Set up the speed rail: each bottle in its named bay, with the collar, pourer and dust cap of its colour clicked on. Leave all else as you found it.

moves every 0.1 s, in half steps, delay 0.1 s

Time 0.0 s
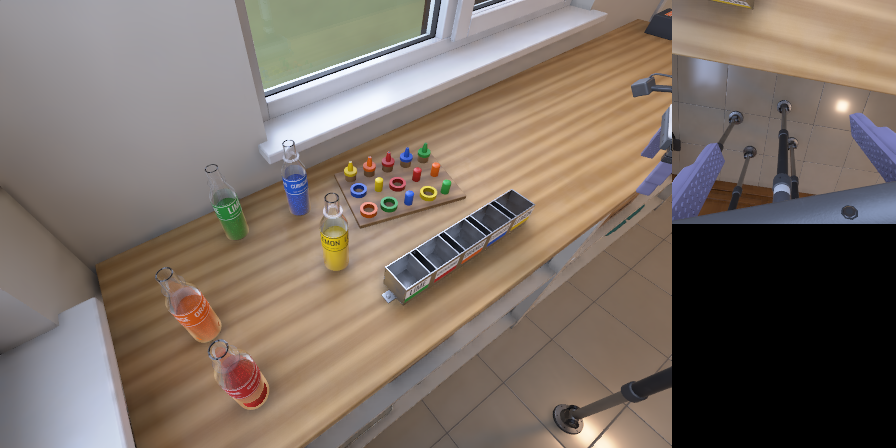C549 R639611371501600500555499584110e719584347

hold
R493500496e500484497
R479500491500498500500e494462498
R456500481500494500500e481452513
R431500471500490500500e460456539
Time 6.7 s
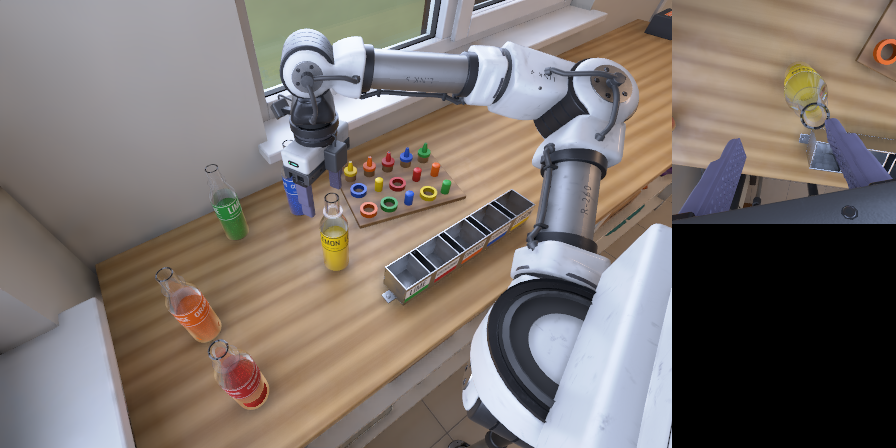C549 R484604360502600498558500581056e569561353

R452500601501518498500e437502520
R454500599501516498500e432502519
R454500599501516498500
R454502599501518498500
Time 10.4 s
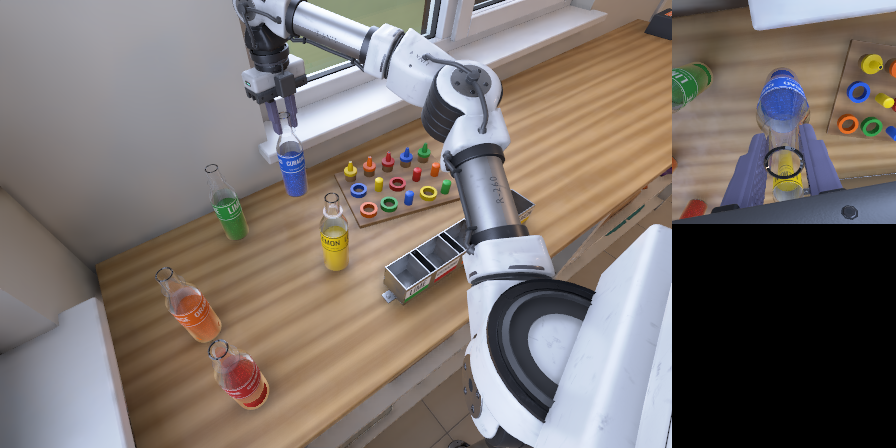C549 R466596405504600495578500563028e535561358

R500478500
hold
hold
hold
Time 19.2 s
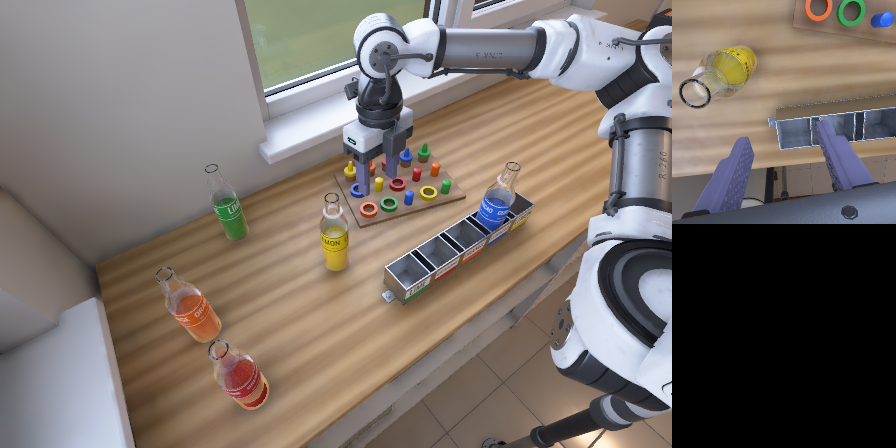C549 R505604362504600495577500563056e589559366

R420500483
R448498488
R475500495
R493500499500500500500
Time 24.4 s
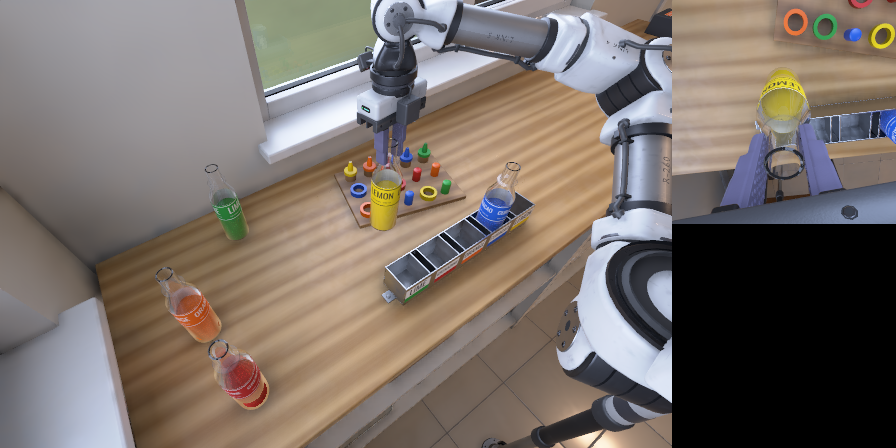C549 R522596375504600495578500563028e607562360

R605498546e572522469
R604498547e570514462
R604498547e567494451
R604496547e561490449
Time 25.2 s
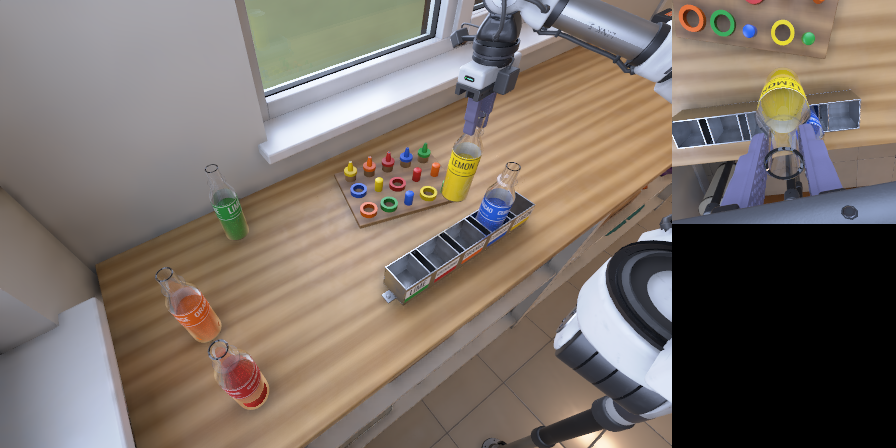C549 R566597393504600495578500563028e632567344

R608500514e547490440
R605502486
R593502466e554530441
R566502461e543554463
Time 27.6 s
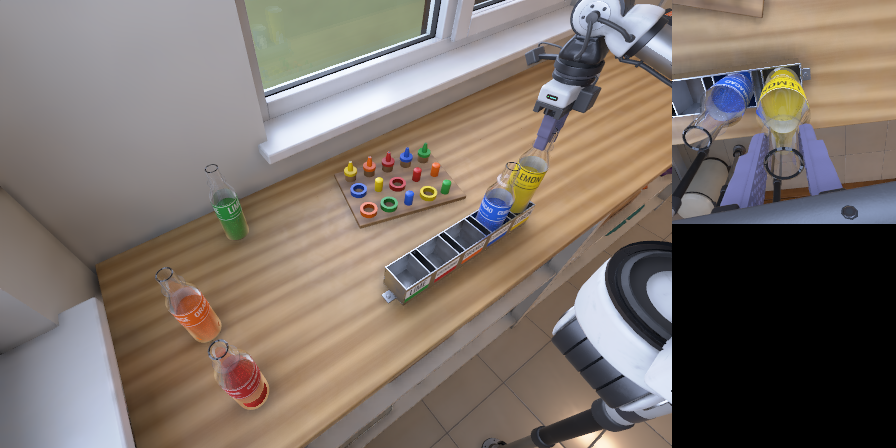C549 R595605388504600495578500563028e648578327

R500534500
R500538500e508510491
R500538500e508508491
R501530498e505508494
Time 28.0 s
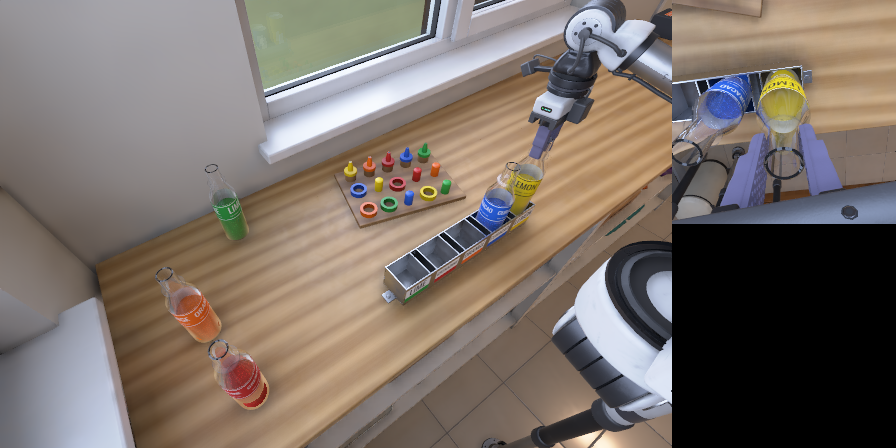C549 R596612388504600495578500563028e650581326

R498522499500500500500e504508495
R498516499500500500528e503506497
R500508500e501502498
Re500500500
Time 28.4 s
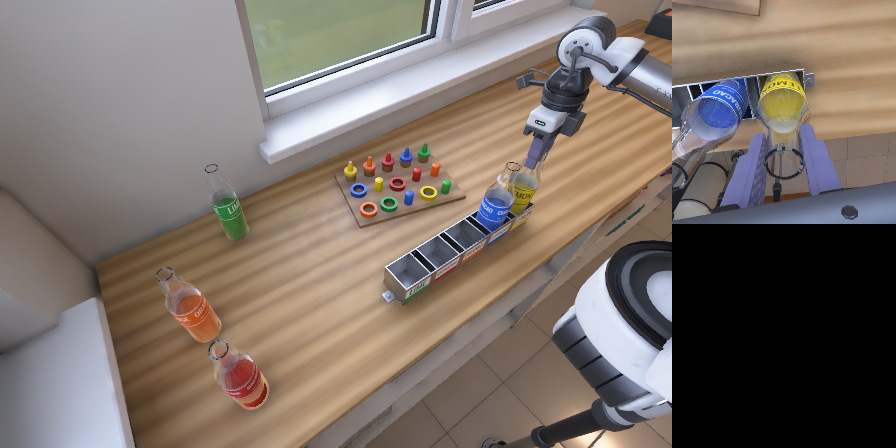C549 R595617388504600495578500563028e650582325

hold
hold
hold
hold
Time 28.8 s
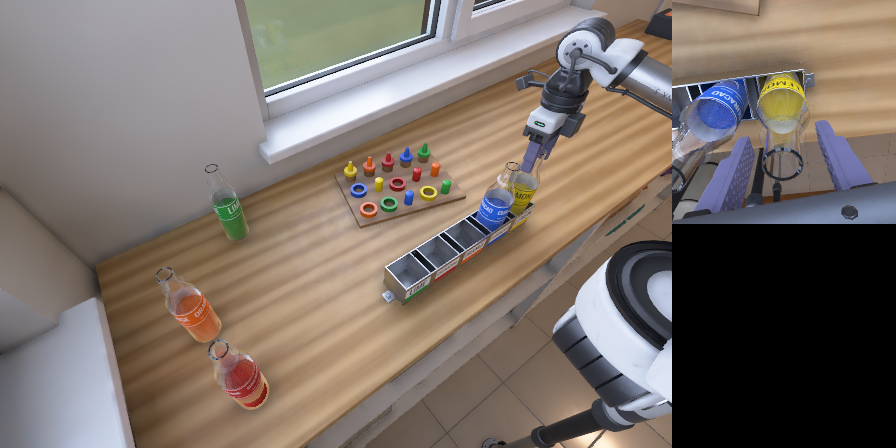C549 R596617388504600495578500563056e650582325

hold
R500484500
R500466500
R500438500e492476506
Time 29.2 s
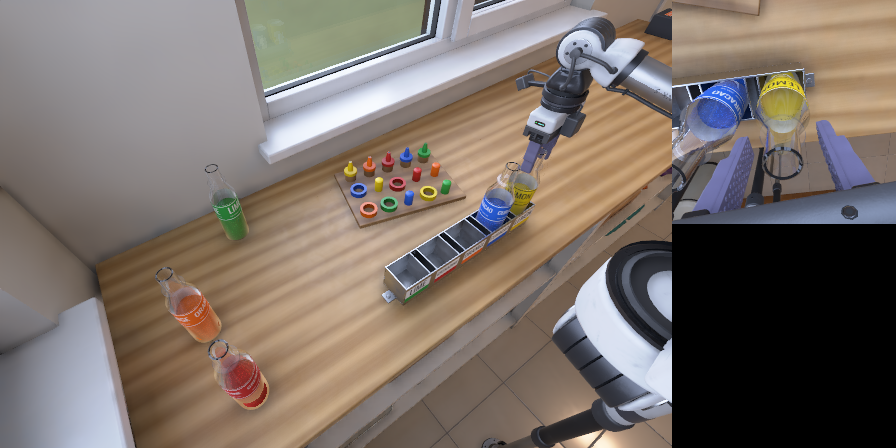C549 R596615388504600495578500563056e650580325

R500422500e487478515
R500430500e487480515
R500452500
R500476500
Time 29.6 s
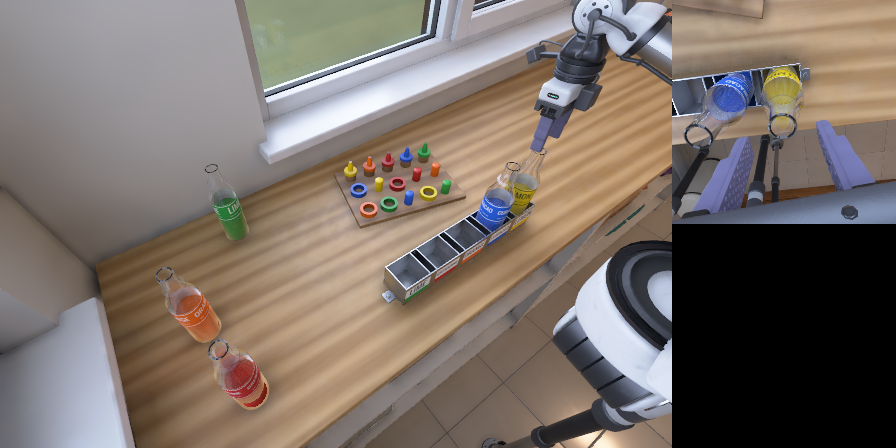C549 R596602388504600495578500563056e648576328

hold
hold
hold
B501502501
B506509506
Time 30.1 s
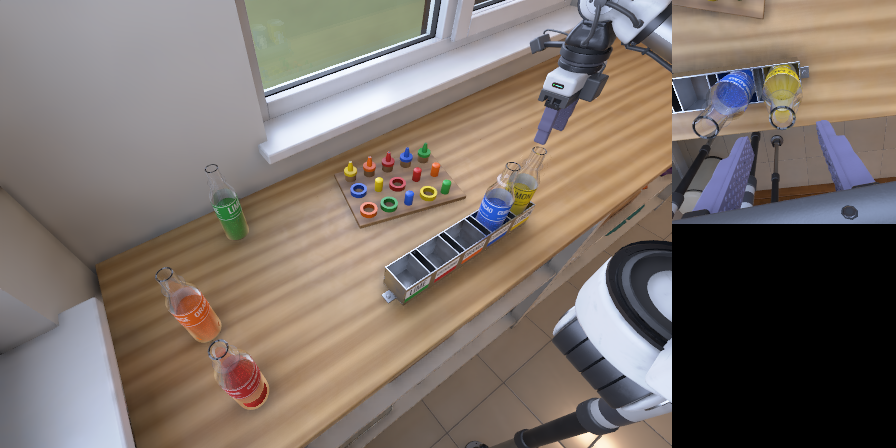C549 R595600388504600495578500563056e647576328

B512519512
B517528517
B520534520
B521536522
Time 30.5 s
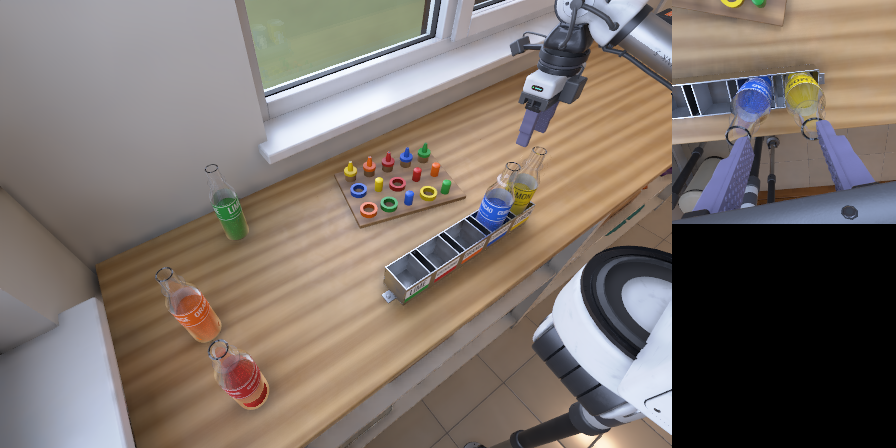C549 R580600386504600495575500566056e631576328

B521535521
B518530518
B513522514
B507512508
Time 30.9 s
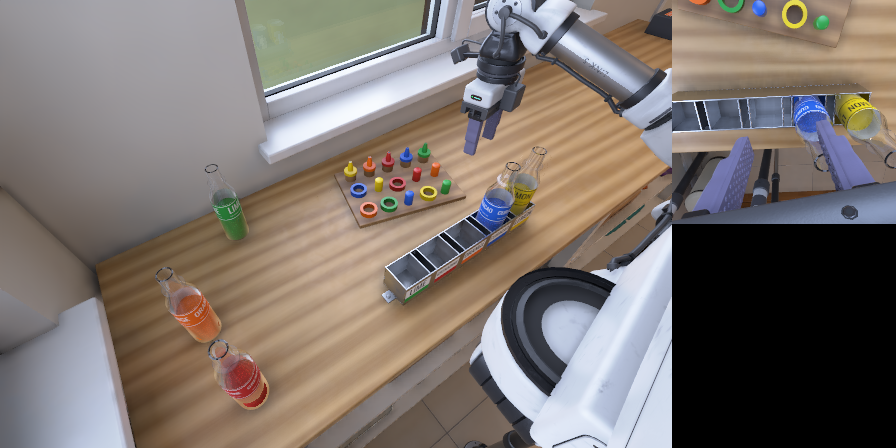C549 R556600382505600495571500570056e612576327

hold
hold
hold
hold
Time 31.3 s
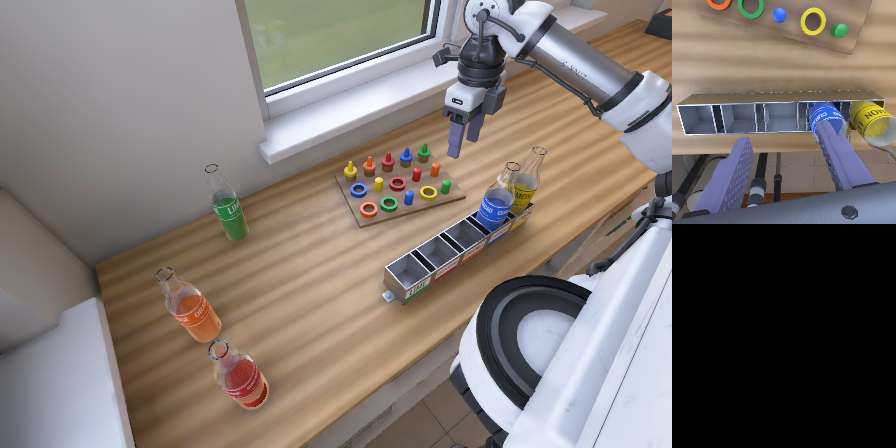C549 R553600381504600495571500571056e611576326

hold
hold
hold
R489500488e501484493
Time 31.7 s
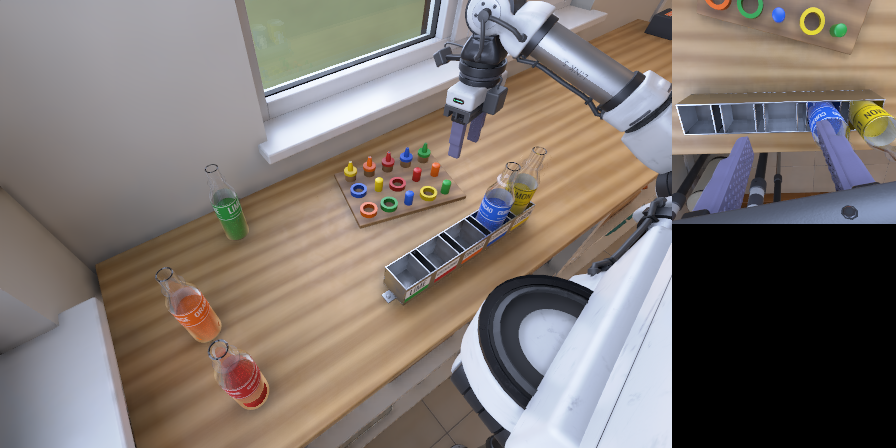C549 R553600381504600496571500571056e611576326

R474500475e500458482
R452500455e496436473
R435502438500502500500e493444481
R421504426e487462497
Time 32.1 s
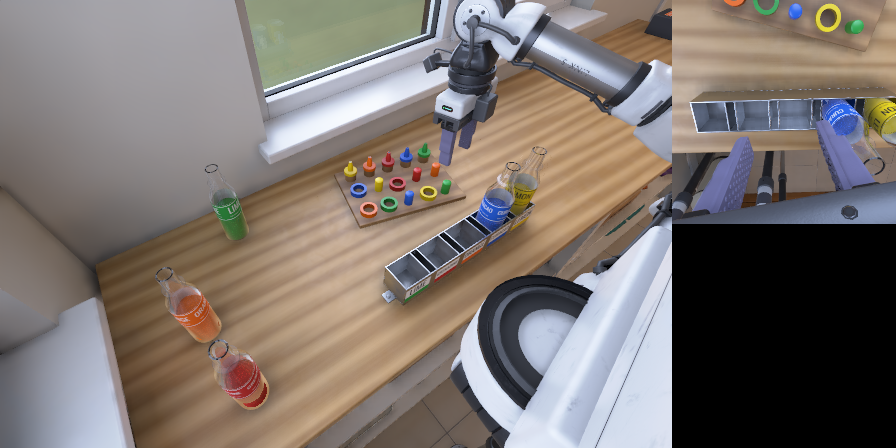C549 R544600373505600496571500570056e610565322

R416504422e483480512
R415502421e478492526
R416502422499502502500e472488531
R416502422e466476529
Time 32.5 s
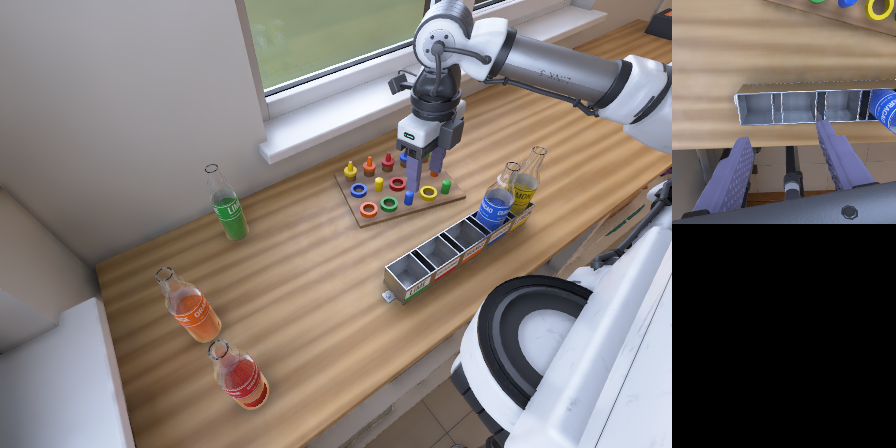C549 R527601357505600496572499570056e605562326

R417502421e459468528
R416502420e450484544
R415502421497500500500e440492557
R416504422497502500500e429494561
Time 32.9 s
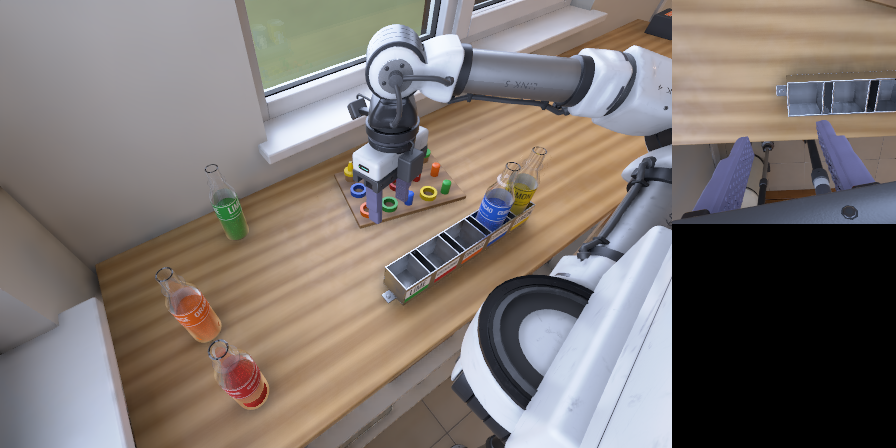C549 R509601341505600496572499569056e595557335

R416504422e421498564
R417502421e408504567
R417502421e393508567
R416504422497500500500e384510562
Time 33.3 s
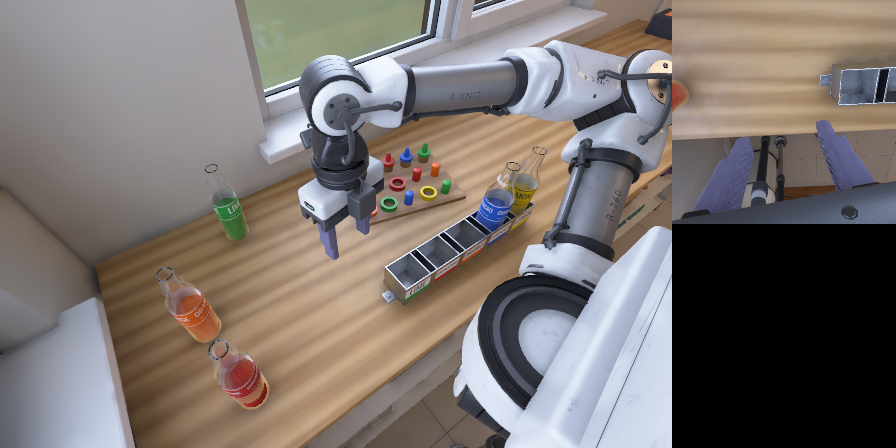C549 R492602325505600495573499569056e576557348

R416504422497502500500e376508553
R417504421e368510543
R417504421e368502528
R417504421e364506517
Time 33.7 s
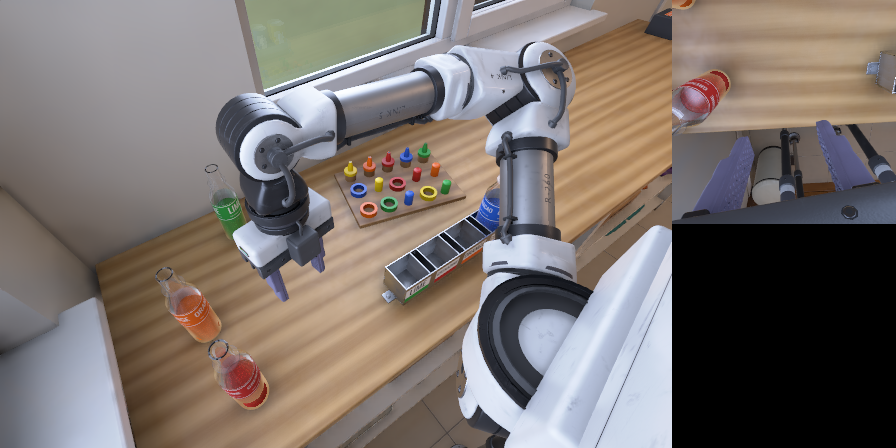C549 R475603309506600495573500568056e549558357

R418504424e367502504
R421504424500502500500e365512497
R425504430e379506486
R444504446e416498482
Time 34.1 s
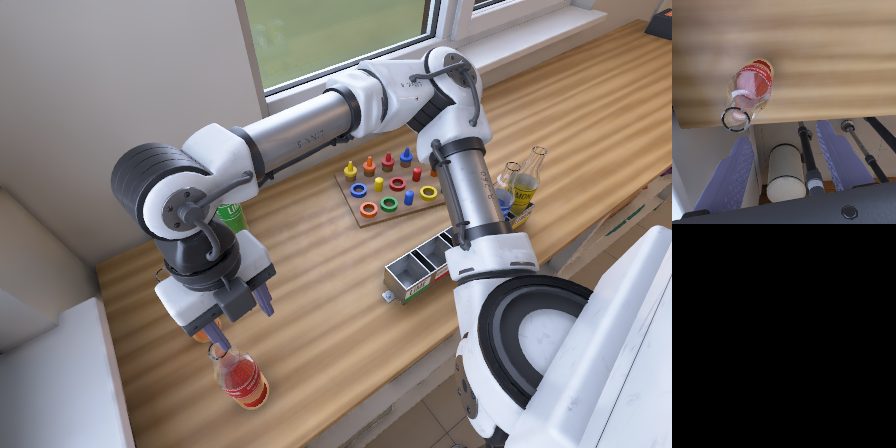C549 R458604294506600495574499567056e521559356

R463502466499500502500e452492483
R483500483e481494492
R494500495
hold
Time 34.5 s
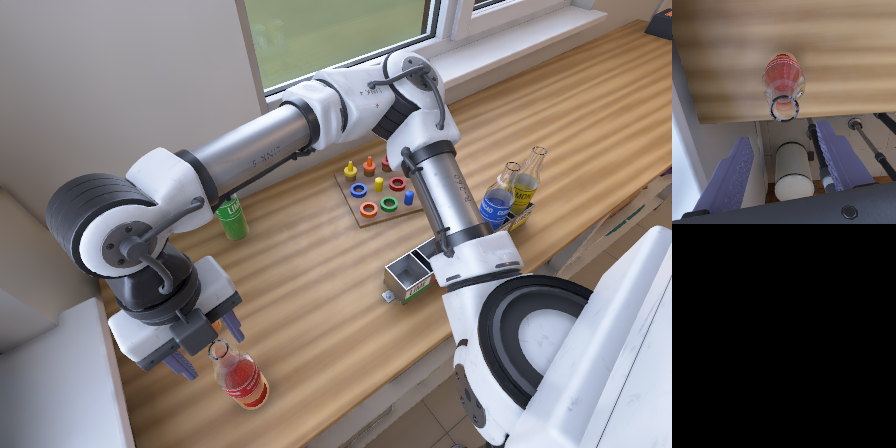C549 R453604289505600494574500567056e514557354

hold
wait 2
R494506511
R489516522
R491540521
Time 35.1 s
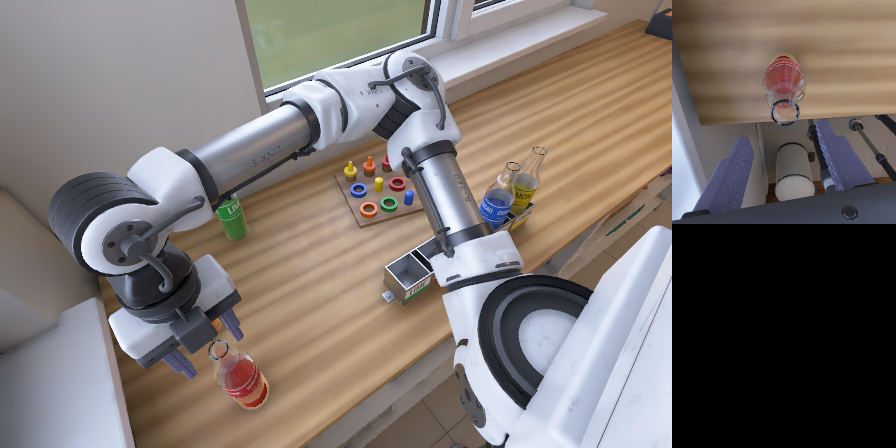C549 R452605291505600494574500567056e515559355

R495560509
R499562502
R500546500500500500460
R500526500500500500460
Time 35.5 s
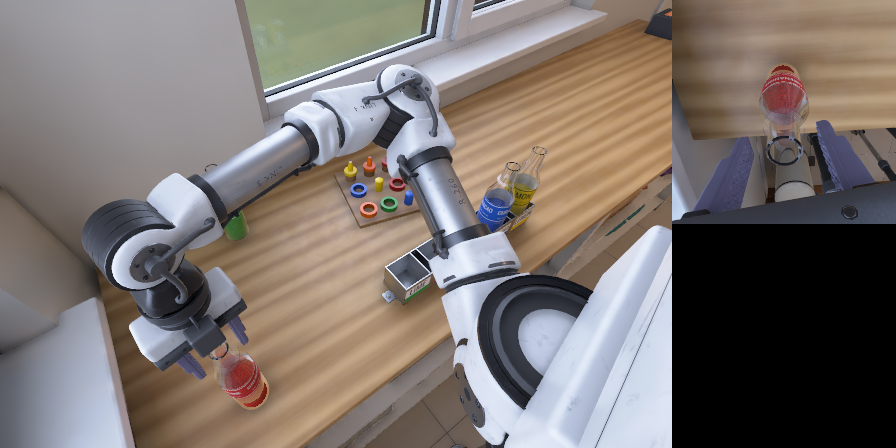C549 R452617292505600494574500567056e514564357

R501510498500500500460
R500502500500500500460
R500500500500500500464
hold
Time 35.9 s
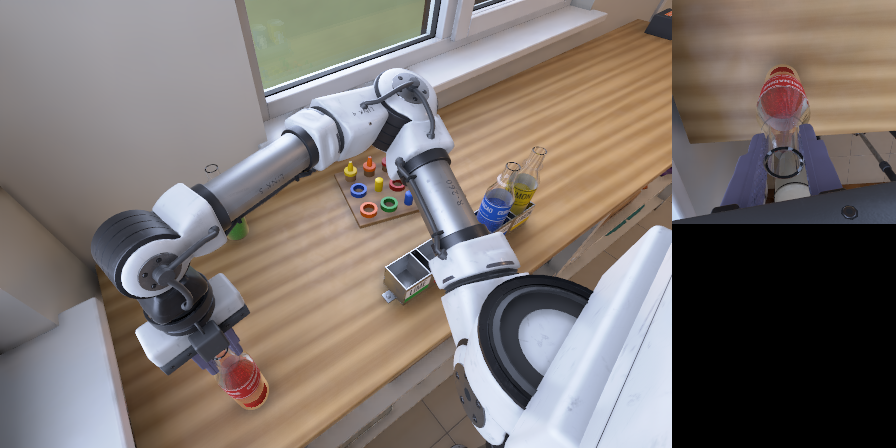C549 R452618292506600494574500567028e514564357

hold
hold
hold
hold
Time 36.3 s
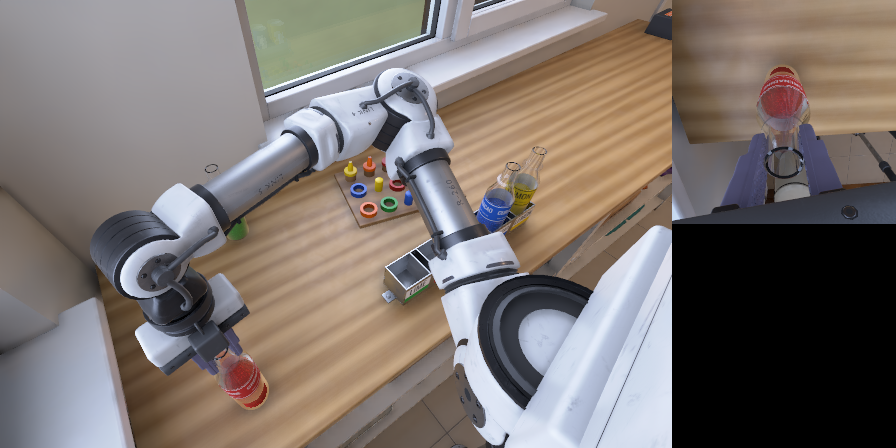C549 R452618292506600494574500567028e514564357

R500484500
R500464500
R499432502
R502406501
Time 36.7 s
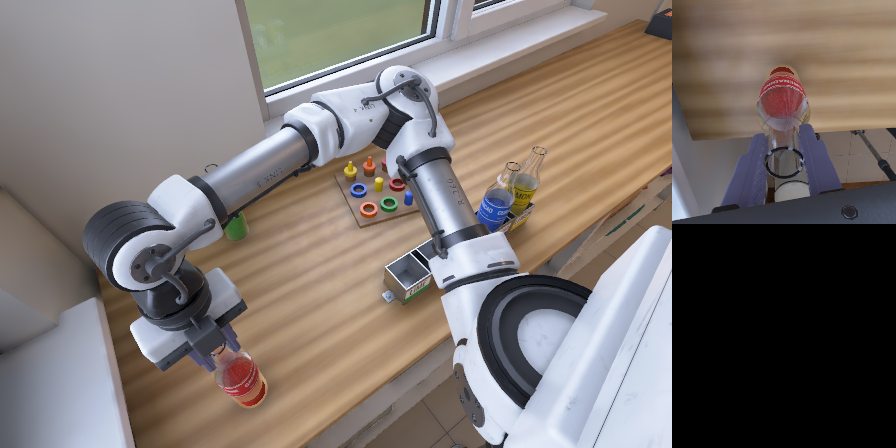C549 R452611292506600494574500567028e515562356

R509406508
R524426518
R550458537e564494511
R574484551500502500500e589512522
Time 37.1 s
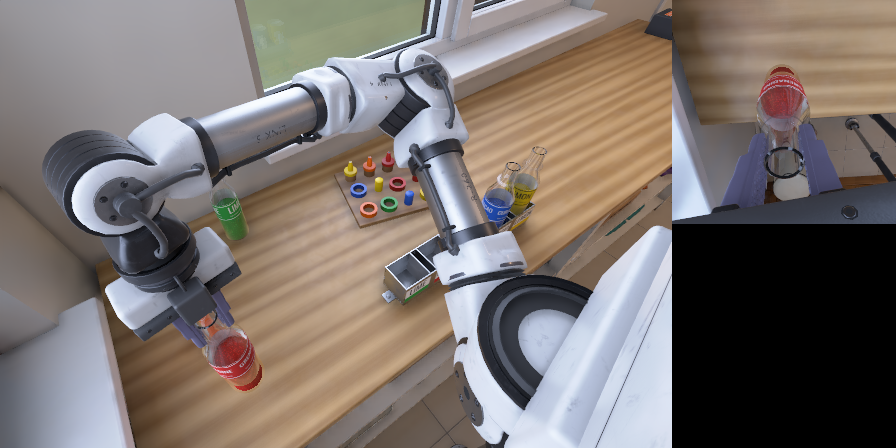C549 R457596296505600494574500567028e521557356

R588496560e606526526
R591498563500502500500
R593500564e616538513
R593500567500502500500e632520495
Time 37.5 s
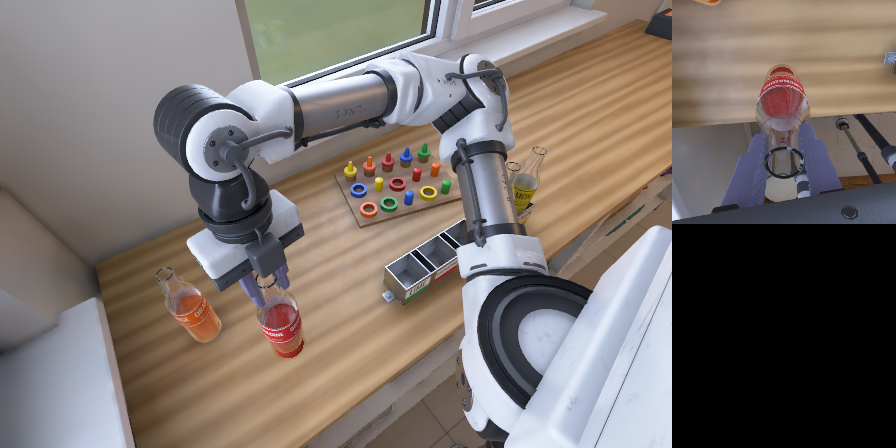C549 R476596309505600494575500566028e544564360

R593500567e647502477
R593500564500502500500e644498461
R593500564e639500449
R593500564e632500438
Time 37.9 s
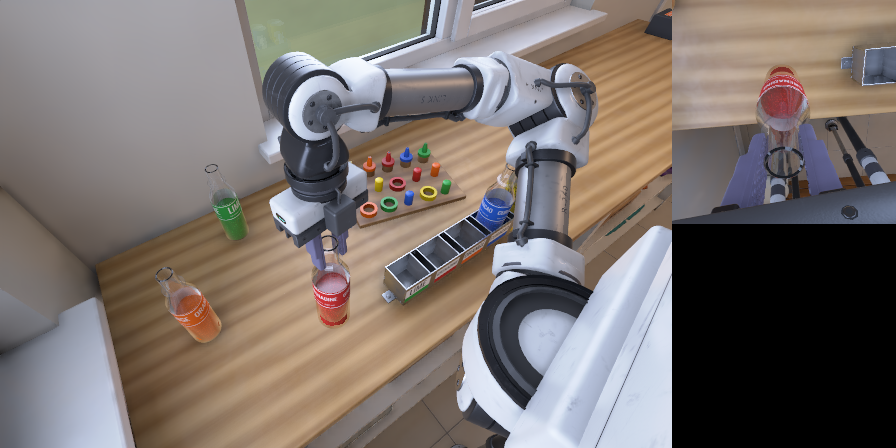C549 R495597322505600494576500565028e574565353

R593498567500502500500e626492423
R591498565e613492417
R591498565501502498500e600494414
R593500564501502498500e586494413
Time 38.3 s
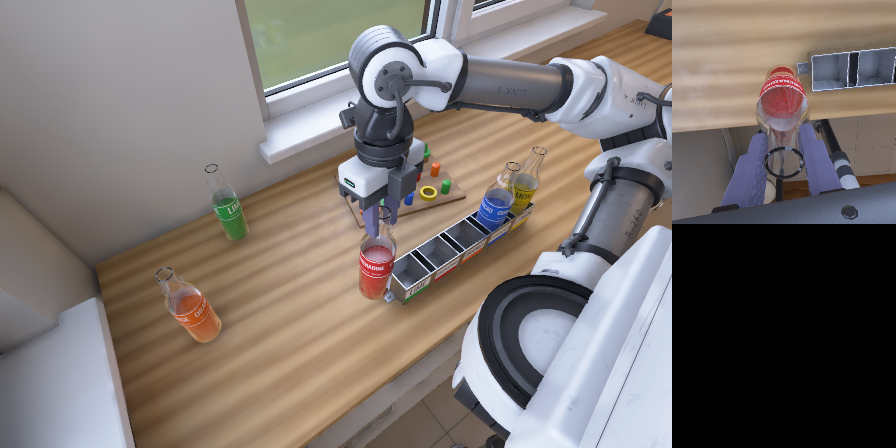C549 R514597335505600493576500565028e598564336

R594500565e572502420
R593498564e559502426
R590498564500502500500e548502433
R584500559e537512450
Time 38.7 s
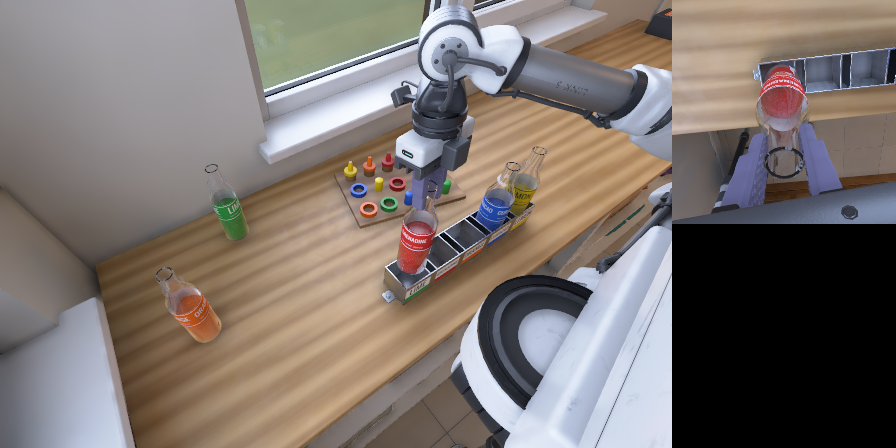C549 R533597348505600493577501564028e611565321

R564500545e526518469
R541498532e514502477
R518496515e506490484
R506498505
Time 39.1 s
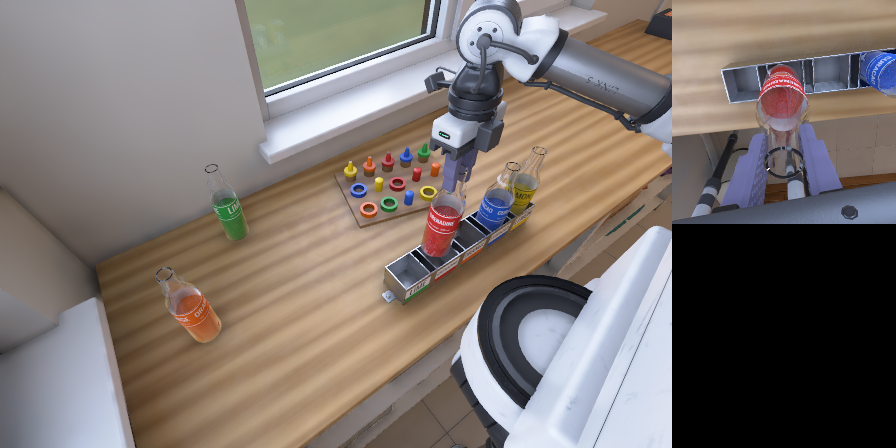C549 R543598355505600493577501563028e614566315

hold
hold
hold
hold
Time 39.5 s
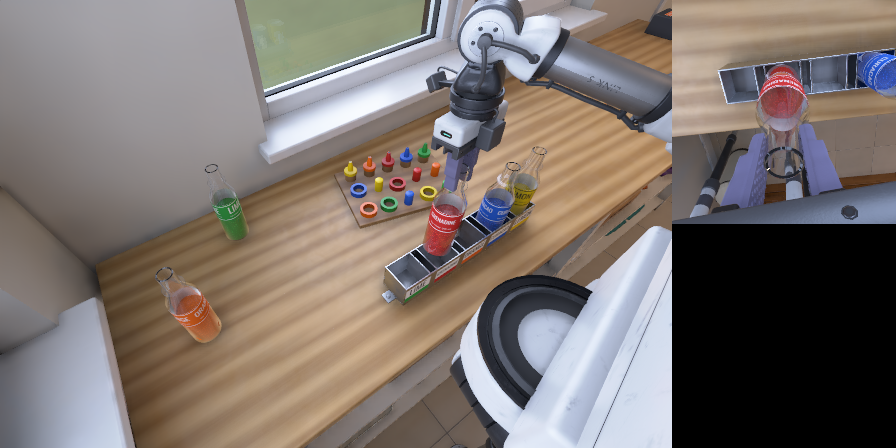C549 R543598355505600493577501563028e614566315

hold
R504504498
R508512496
R508518496
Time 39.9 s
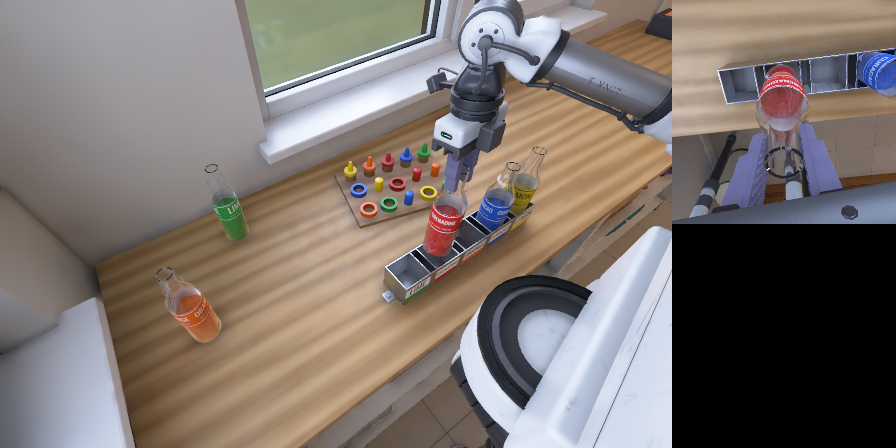C549 R544599355505600493577500563028e615567314

R503520497
R500520500
R500518500
R500510500
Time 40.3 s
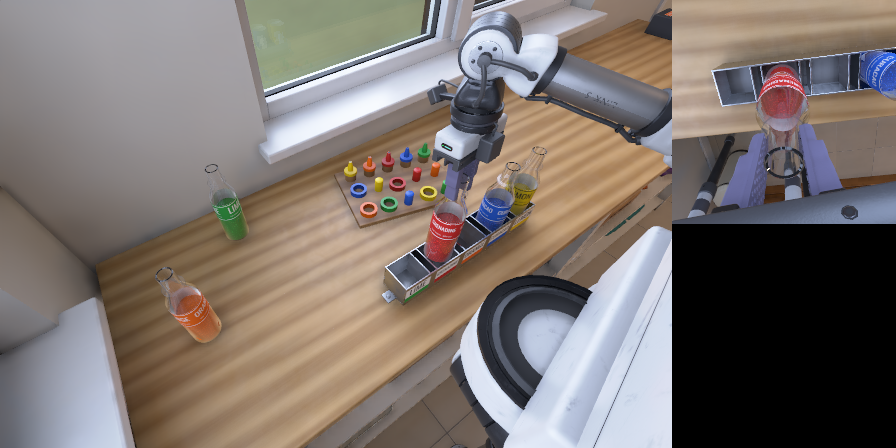C549 R545604354505600493577500563028e616570314

hold
hold
R500508500
R500520500
